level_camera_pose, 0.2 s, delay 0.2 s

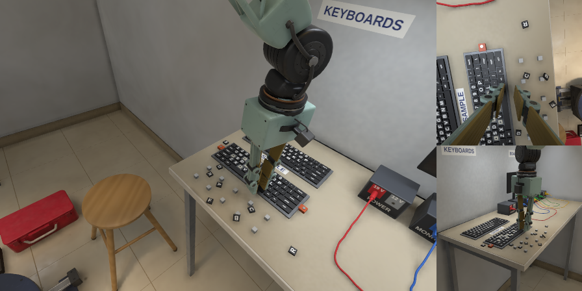R 141 447 385, 1 100 0, -88 1 -47, 25. Base. Camera 495, 5 65 76, 100 -8 0
R535612346501600500412501453025 B500500500

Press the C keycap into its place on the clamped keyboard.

R532613331500600500405500470025
